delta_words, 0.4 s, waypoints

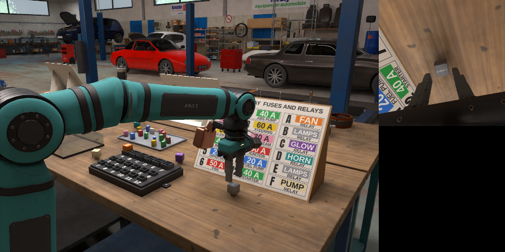R 134 415 866, 0 100 1, -70 0 -71, 40. Base. Camera 483, 0 28 96, 100 1 0

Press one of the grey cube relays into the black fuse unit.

R right 2 down 3 near 1 tipaway 0 B500500500
